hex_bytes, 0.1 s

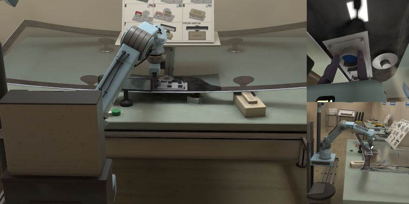R -2 714 1986, 0 100 1, 6 -1 100, 45. Base. Camera 1632, -1 38 93, 100 1 0

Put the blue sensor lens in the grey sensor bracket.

8008097DC8008008005E8800800800
